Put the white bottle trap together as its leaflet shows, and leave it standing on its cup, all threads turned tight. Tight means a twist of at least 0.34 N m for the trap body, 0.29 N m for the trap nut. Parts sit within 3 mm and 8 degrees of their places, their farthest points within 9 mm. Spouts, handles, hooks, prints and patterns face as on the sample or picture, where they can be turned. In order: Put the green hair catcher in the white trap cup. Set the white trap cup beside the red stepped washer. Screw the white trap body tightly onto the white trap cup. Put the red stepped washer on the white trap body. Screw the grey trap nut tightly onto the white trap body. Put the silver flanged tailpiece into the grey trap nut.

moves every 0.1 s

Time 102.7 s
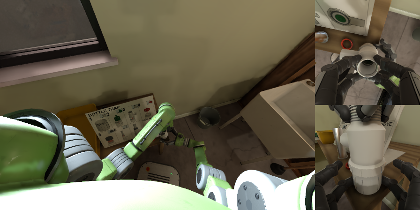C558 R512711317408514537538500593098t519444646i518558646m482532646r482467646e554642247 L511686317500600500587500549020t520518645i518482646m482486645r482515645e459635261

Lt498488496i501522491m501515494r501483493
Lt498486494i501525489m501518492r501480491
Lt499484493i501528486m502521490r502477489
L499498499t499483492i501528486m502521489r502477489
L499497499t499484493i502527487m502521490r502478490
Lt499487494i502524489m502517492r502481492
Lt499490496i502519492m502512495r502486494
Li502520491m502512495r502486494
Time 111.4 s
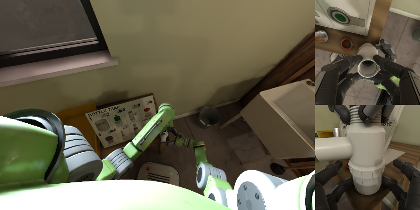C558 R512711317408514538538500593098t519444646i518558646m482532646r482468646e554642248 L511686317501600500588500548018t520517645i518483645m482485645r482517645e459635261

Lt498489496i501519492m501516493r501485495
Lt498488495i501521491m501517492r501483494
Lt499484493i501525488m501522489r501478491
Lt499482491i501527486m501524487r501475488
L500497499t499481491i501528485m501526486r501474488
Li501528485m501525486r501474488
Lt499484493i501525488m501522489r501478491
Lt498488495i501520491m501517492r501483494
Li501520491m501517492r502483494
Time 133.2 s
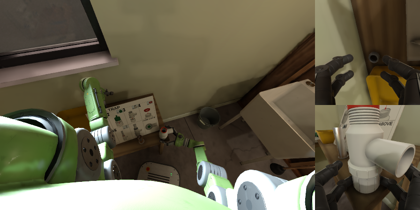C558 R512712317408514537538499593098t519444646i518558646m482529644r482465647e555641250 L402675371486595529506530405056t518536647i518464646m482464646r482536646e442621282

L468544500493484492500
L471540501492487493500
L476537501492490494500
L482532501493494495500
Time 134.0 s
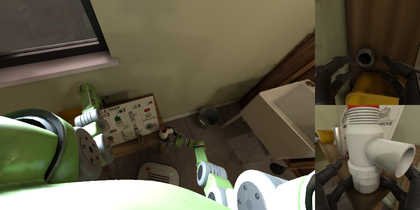C558 R512712316408514537538499593098t519444646i518558646m482529644r482465647e555641250 L387703371495599510530511405056t518536647i518464646m482464646r482536646e427618300

hold
L500499499500500500500
hold
hold
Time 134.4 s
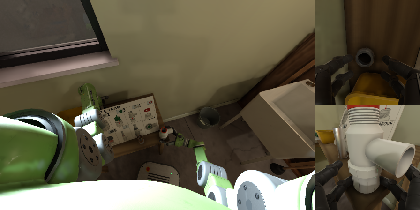C558 R512712316408514537538499593098t519444646i518558646m482529644r482465647e555641250 L387704371495599510530511405056t518536647i518464646m482464646r482536646e427618301

L501499499
hold
L502498499
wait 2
L501499499
hold
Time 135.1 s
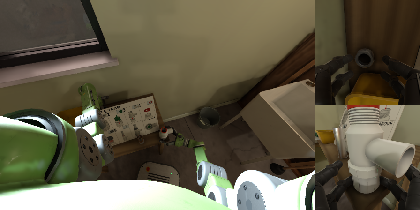C558 R512712316408514537538499593098t519444646i518558646m482529644r482465647e555641250 L387703371495599510530511405056t518536647i518464646m482464646r482536646e427618301

hold
L500502500
L499507501
L498513501
L497515501
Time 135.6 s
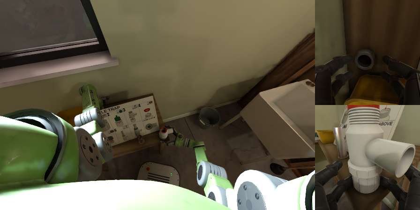C558 R512712316408514537538499593098t519444646i518558646m482529644r482465647e555641250 L387707372495599510530511405056t518536647i518464646m482464646r482536646e426618302

L498515501
L499513501
L500510500
L501507500
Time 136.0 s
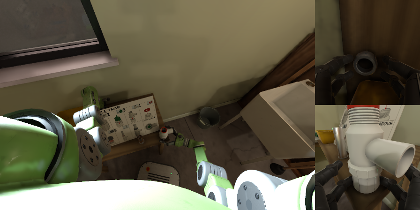C558 R512712316408514537538499593098t519444646i518558646m482529644r482465647e555641250 L386712372495599510530511405056t518536647i518464646m482464646r482536646e424618305

L501504499
hold
hold
hold
Lt500495500i500505500m500505500r500495500
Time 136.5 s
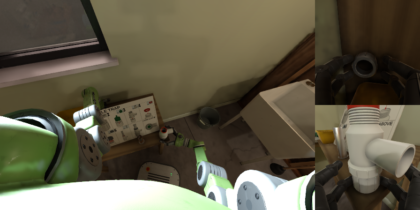C558 R512712316408514537538499593098t519444646i518558646m482529644r482465647e555641250 L386714373495599510530511405056t518536647i518464646m482464646r482536646e424618306

hold
Lt500495500m500505500
Lt500495500i500505500m500505500r500495500
Lt500495500i500505500m500505500r500495500
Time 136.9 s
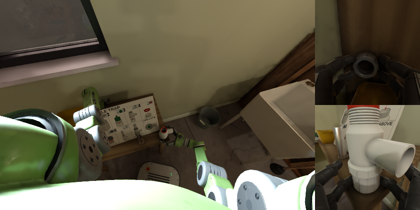C558 R512712316408514537538499593098t519444646i518558646m482529644r482465647e555641250 L386714373495599510530511405046t518530647i518469646m482469647r482530646e424618306

Lt500495500m500505500r500495500
Lt500495500i500505500m500505500r500495500
Lt500495500i500505500m500505500r500496500
Lt500500499i500500501m500499500r500495500
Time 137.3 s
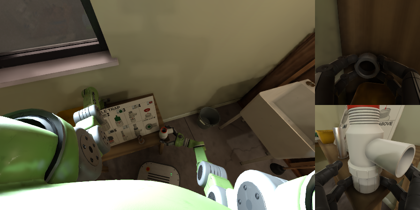C558 R512712316408514537538499593098t519444646i518558646m482529644r482465647e555641250 L386714373495599510530511405037t518526647i518473647m482473647r482525647e424618306

Lt500495499i500505499m500506499r500495499
Lt500489496i500515495m500516495r500486495
Lt500484495i500523492m500524492r500480493
L501495499t500487496i500518494m500519494r500484495
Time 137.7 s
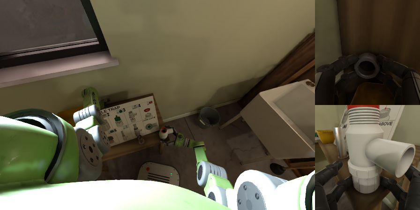C558 R512712316408514537538499593098t519444646i518558646m482529644r482465647e555641250 L386714373495599510530511405034t518524646i518474646m482474646r482523646e424618306

L501489499
L505480499502500503500i500516495m500517495r500484495
L512470498504499507500
L521461497507498511500t500487496i500517495m500518494r500483494
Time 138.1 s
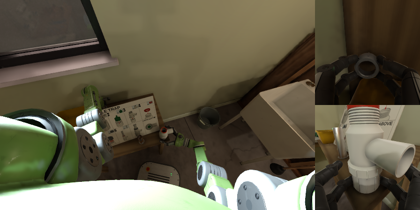C558 R512712316408514537538499593098t519444646i518558646m482529644r482465647e556641250 L388707372491599513530515406033t519524646i518475646m482475646r482523646e429620300

L528454498509497514500t500485495i500520493m500521493r500480493
L531452498510496515500t500483494i500522492m500523492r500478492
L532451500510495514500i500524491m500524491r500477491
L532451500510494513500e525504472
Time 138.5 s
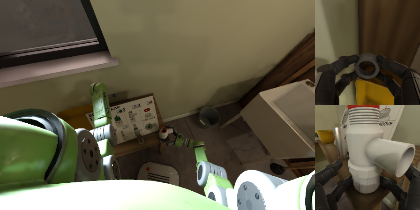C558 R512712317408514537538499593098t519444646i518558646m482529644r482465647e555641251 L398689373473593524530532410033t519524646i518475646m482475646r482523646e443624284

L531451500510494512500i500523492e521502476
L531451499510494510500e517500480
L532451499510495509500
L533453498511495508500
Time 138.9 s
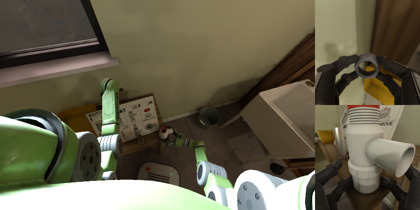C558 R512712317408514537538499593098t519444646i518558646m482529644r482465647e555641251 L412667373455582535530551420033t519524646i518475646m482475646r482523646e451624275

L534453496511494507500
L536454494512494505500
L537457492512495504500
L540461488512496503500
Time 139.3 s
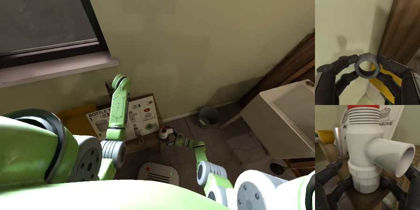C558 R512712317408514537538499593098t519444646i518558646m482529644r482465647e555641251 L426647371445571544531566432033t519524646i518475646m482475646r482523646e455622269

L543465484513496502500
L545472479513496500500
L547479475513497498500
L547488472512498496500
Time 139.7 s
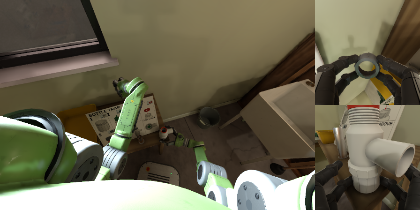C558 R512712317408514537538499593098t519444646i518558646m482529644r482465647e555641251 L445635363443562554534578447033t519524646i518475646m482475646r482523646e456622261

L547497469511498494500
L547505467509498493500
L545511467507497492500
L543516467504497491500
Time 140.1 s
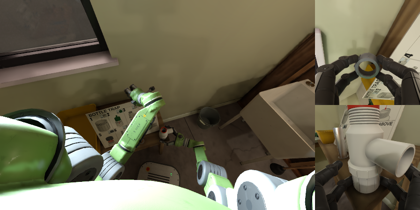C558 R512712317408514537538499593098t519444646i518558646m482529644r482465647e555641251 L465636351447559561543581460033t519524646i518475646m482475646r482523646e453622255

L542520467502497490500
L542524467500497489500
L540526467497497488500
L538528468493496487500
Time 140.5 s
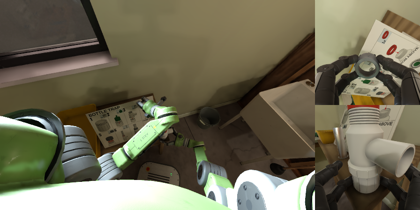C558 R512712317408514537538499593098t519444646i518558646m482529644r482465647e555641251 L482645337454566560556574463032t519524646i518475646m482475646r482523646e452622254

L537530470490496486500
L537531471487496485500t499483494i501523492m501524492r501477491
L536532473484496484500
L533532475480496483500
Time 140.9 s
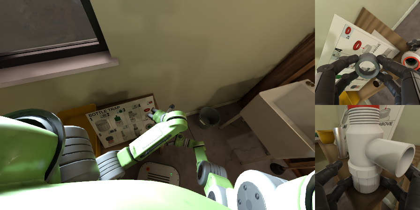C558 R512712317408514537538499593098t519444646i518558646m482529644r482465647e555641251 L497658325466583545572554456033t519524646i518476646m482475646r482523646e455620256

L529531480478496483500i501523492m501524492r501477491
L524529484477497484500i501523492m501524492r501477491
L519527488478498486500i501523492m501524492r501477491
L513524492482498489500i501523492m501524492r501477491
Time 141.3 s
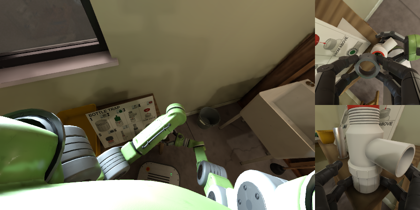C558 R512712317408514537538499593098t519444646i518558646m482529644r482465647e555641251 L508671317483597515582522448033t519524646i518475646m482475646r482523646e459619260

L507520496489499493500i501523492m501524492r501477491
L503513498495500497500i501523492m501524492r501477491
Li501523492m501524492r501477491
L500501499500500499500i501523492m501524492r501477491
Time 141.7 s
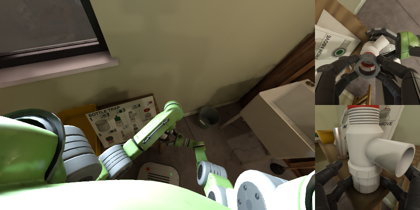C558 R512712317408514537538499593098t519444646i518558646m482529644r482465647e555641251 L511677316489599504584512447033t519524646i518475646m482475646r482523646e460620262

L499500499i501523492m501524492r501477491
Li501523492m501524492r501477491
L499500500500500499500i501523492m501524492r501476491
L499503500500500498500i501523492m501524492r501476491
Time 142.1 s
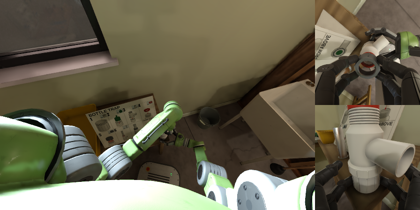C558 R512712317408514537538499593098t519444646i518558646m482529644r482465647e555641251 L511677316490599504584511447033t519524646i518475646m482475646r482523646e460620261

L499505500500500497500i501523492m501524492r501476491
L498505500499500497500i502523492m502524492r501477491
L499505500i502523492m502524492r502477491
L499505500500500499500i502523492m502524492r502477491
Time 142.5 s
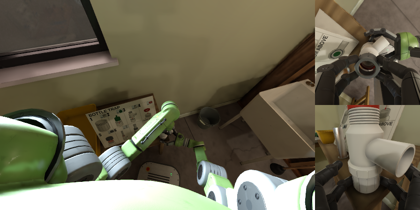C558 R512712317408514537538499593098t519444646i518558646m482529644r482465647e555641251 L510680317494600503584507447033t519524646i518475646m482475646r482523646e459621261

L500505499i502523492m502524492r502476491
L499505499i502523492m502524492r502476491
L500504499i502523492m502524492r502476491
L500504499i502523492m502524492r502476491
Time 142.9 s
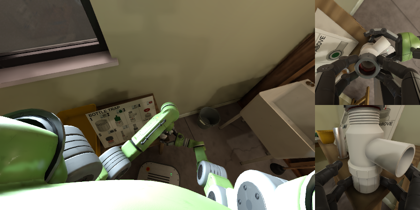C558 R512712317408514537538499593098t519444646i518558646m482529644r482465647e555641251 L510682317494600503584507447033t519524646i518475646m482475646r482523646e459622261

L500505499i502523492m502524492r502476491
L499504499i502523492m502524492r502476491
L499502499i502523492m502524492r502476491
Li502523492m502524492r502476491
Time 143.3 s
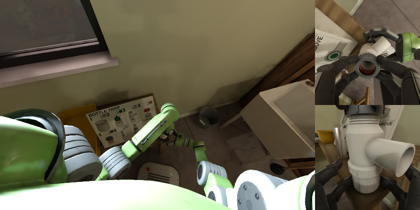C558 R512712317408514537538499593098t519444646i518558646m482529644r482465647e555641251 L510684316494600503584507447033t519524646i518475646m482475646r482523646e459623260

Li502523492m502524492r502476491
Li502523492m502524492r502476491
Li502523492m502524492r502476491
Li502523492m502524492r502476491
L498500499i502523492m502524492r502476491
Li502523492m502524492r502476490
Li502523492m502523492r502476490
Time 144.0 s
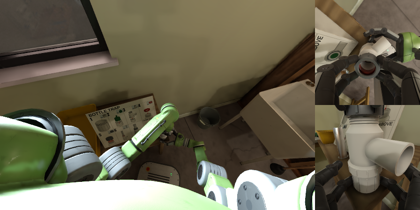C558 R512712317408514537538499593098t519444646i518558646m482529644r482465647e555641251 L510684316494600503584507447033t519524646i518475646m482475646r482523646e459623260

Li502523492m502524492r502476491
Li502523492m502524492r502477491
Lt499484494i502522492m502522492r502478491
Lt500492498i501511497m501511497r501489497
Lt501500500i500500501m500500501r500500501
L499501499499500498500t500501500i500499500m500499500r500501500
L498501499498500497500t500501500i500498500m500498500r500501500
L498501499498500496500t499501499i500498499r500501499
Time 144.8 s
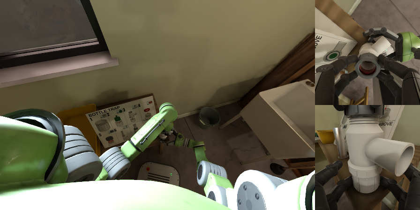C558 R512712317408514537538499593098t519444646i518558646m482529644r482465647e555641251 L510684316497600502585504447038t519527647i518473646m482473646r482526646e458623260

L498500499498500496500t500503500i500497500m500497500r500502500
Lt500505500i500495500m500496500r500506500
Lt500505500r500505500
L500500499i500498500
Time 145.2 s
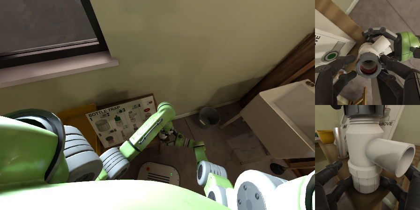C558 R512712317408514537538499593098t519444646i518558646m482529644r482465647e555641251 L510684316500600500585500447047t519532646i518469646m482470646r482531646e457623260

Lt499500500
Lt499500500
Lt500495500i500504500m500504500r500496500
hold
Lt500495500m500504500r500496500
Lt500501500i500504500m500504500r500496500
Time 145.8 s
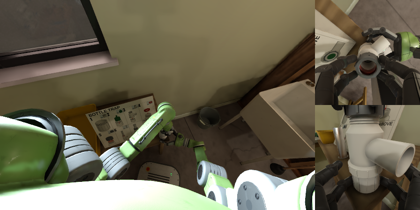C558 R512712317408514537538499593098t519444646i518558646m482529644r482465647e555641251 L510684316500600500585500447041t518529647i518472646m482473646r482528646e457623260

Lt500501500i500504500m500504500r500496500
Lm500504500r500496500
Li500499500m500504500r500501500
Li500500501m500499500r500499500
Lt500493499i500510498m500509498r500490498
Lt500486496i500520494m500518494r500480494
Lt500482494i500525490m500525490r500474490
Li500524491m500523491
Lt500484495r500476491
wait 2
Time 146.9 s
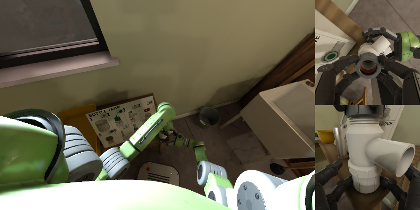C558 R512712317408514537538499593098t519444646i518558646m482529644r482465647e555641251 L510684316500600500585500447035t519527646i518476646m482479646r482524646e457623260

L500499499500505499500
L500500499500525500500
L500502499500545500500
L500503499500554500500
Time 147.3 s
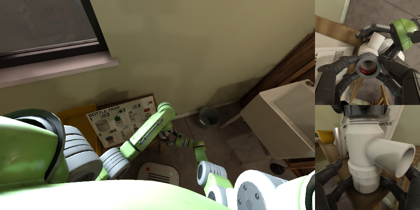C558 R512712317408514537538499593098t519444646i518558646m482529644r482465647e555641251 L510684317500600500554500416035t519527646i518476646m482479646r482523646e458624260

L500504499500556500500
L500504499500556500500
L499503498499556500500
L499503498499557500500
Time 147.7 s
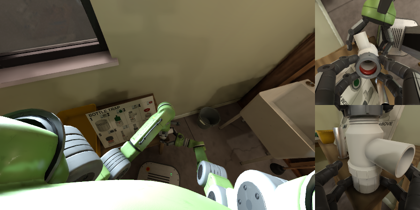C558 R512712317408514537538499593098t519444646i518558646m482529644r482465647e555641251 L510684317500600500487501401035t519527646i518476646m482479646r482523646e458627260

L499503498500557500500
L499503498500556501500
L499503498500556501500
L499503498499556501500
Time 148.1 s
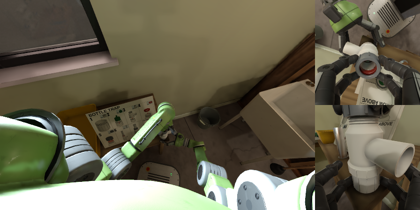C558 R512712317408514537538499593098t519444646i518558646m482529644r482465647e555641251 L510684317500600501413501450035t519527646i518476646m482479646r482523646e458629260

L498503497499557500500
L498503497499557500500
L498503498500556501500
L498503498500556501500
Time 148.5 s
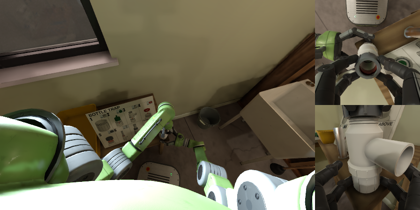C558 R512712317408514537538499593098t519444646i518558646m482529644r482465647e555641251 L510685317501600500404500529035t519527646i518476646m482479646r482523646e458631261

L497503498500556501500
L497504498500556501500
L497504498500556501500
L497503498500556501500
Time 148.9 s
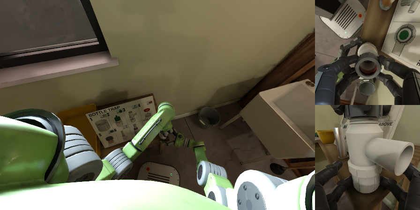C558 R511712317408514537538499593098t519444646i518558646m482529644r482465647e555641251 L510685317501600500455500589035t519527646i518476646m482479645r482523646e458634261

L497503499500556501500
L497503499500557501500
L498503499500557501500
L498503499500556500500
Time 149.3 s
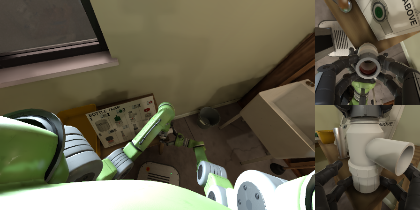C558 R512712317408514537538499593098t519444646i518558646m482529644r482465647e555641251 L510685317500600500534500594035t519527646i518476646m482479645r482523646e458636261

L498503500500556500500
L497503500500556500500
L498503500501551501500
L498503500501531500500
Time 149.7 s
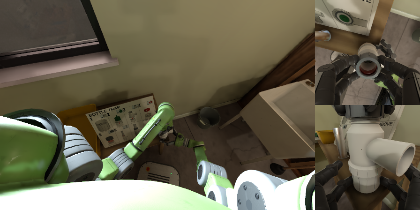C558 R512712317408514537538500593098t519444646i518558646m482529644r482465647e555641251 L510685317500600500586500551035t519527646i518476646m482479645r482523646e459638262

L498503500500511500500
hold
L499503500
L500500500500500500500t499489497i501517495m501515495r501483495
L499501500t500497499i500505499m500505499r500495499
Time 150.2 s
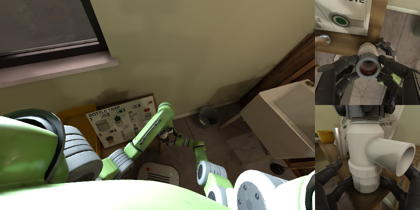C558 R512712317408514537538500593098t519444646i518558646m482529644r482465647e555641251 L510685317500600500591500542035t519527646i518476646m482479645r482524646e459638262

L499502500500499500500t500501500i500499500m500499500r500501500
L498502500500498501500t500501500i500499500m500499500r500501500
Lt500502500i500498500m500499500r500501500
L499500500501498500500t500502500i500498500m500498500r500502500
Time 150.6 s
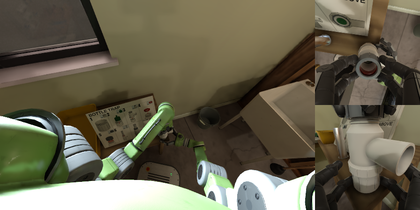C558 R512712317408514537538500593098t519444646i518558646m482529644r482465647e555641251 L510685317499600500590501543040t519529646i518474646m482476646r482526646e459638262

L499499499501492500500t500506500i500492500m500492500r500507500
L499499499500473500500t500507500i500492500m500488500r500510500
L499500499500454500500t500504500m500491500r500510500
L499500499500445500500r500504500
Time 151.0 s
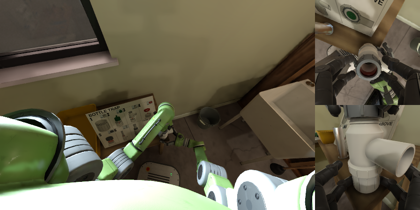C558 R512712317408514537538499593098t519444646i518558646m482529644r482465647e555641251 L510685316500600500576500565052t519535646i518467646m482468646r482533646e458637261

L500499499500443500500
L500500499500443500500r500499500
L500500500501444500500m500500501
L499500499501444500500
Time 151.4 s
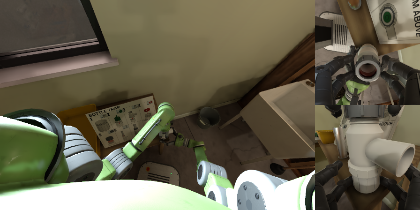C558 R512712317408514537538499593098t519444646i518558646m482529644r482465647e555641251 L510685316500600500505500600054t519536646i518466646m482465646r482536646e458634261

L499499499500443500500
L500500499500443500500
L500500499500443500500
L500500499501443500500e500497500
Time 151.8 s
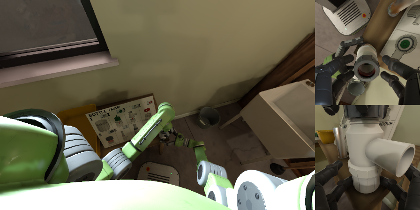C558 R512712317408514537538499593098t519444646i518558646m482529644r482465647e555641251 L510685316499600500423500564054t519535646i518466646m482465647r482536646e458631260

L499500499500443500500
L500499500500443500500
L500499500500443500500
L499500499501443500500
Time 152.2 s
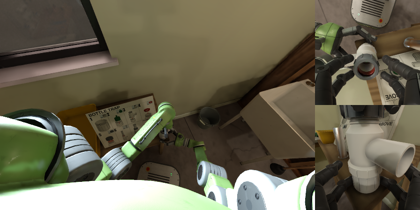C558 R512712317408514537538499593098t519444646i518558646m482529644r482465647e555641251 L510685317499600500401499487054t519535646i518466646m482465647r482536646e458628260

L499500499501443500500
L499500498501444500500
L500499499500444499500
L500500499500443499500e500495500
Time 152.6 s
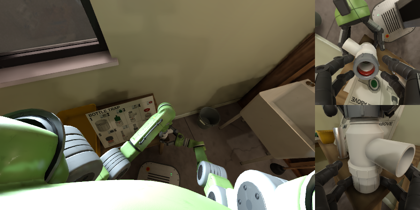C558 R512712317408514537538499593098t519444646i518558646m482529644r482465647e555641251 L510685316499600500442500418054t519535646i518466646m482465647r482536646e458625260

L500500500501443500500
L499500499501443500500
L499499499500443500500
L499500499500443500500
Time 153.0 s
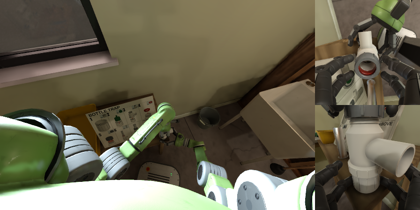C558 R512712317408514537538499593098t519444646i518558646m482529644r482465647e555641251 L510685316499600500521500402054t519535646i518466646m482465647r482536646e458622260

L500500499500443500500
L500499499501443500500e500495500
L500499499501449500500
L500500499501469500500
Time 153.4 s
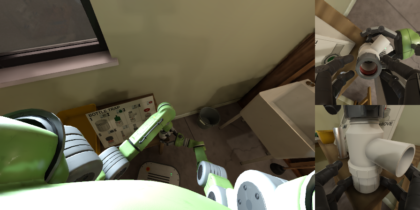C558 R512712317408514537538499593098t519444646i518558646m482529644r482465647e555641251 L510685316499600500585501447054t519535646i518466646m482465647r482536646e458619260

L499500499500489500500
hold
hold
L500499499t500497501i500503501m500504500r500497501
